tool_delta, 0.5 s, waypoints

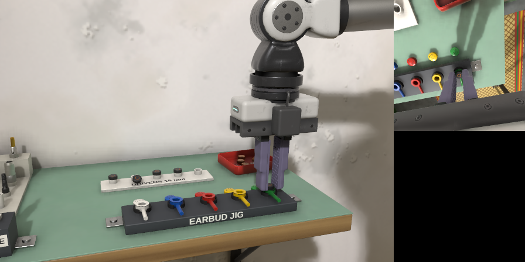R 105 203 498, -1 100 0, 96 0 28, 14. Camera 240, 0 25 97, 100 0 0

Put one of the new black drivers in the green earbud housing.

R500500502500500500515
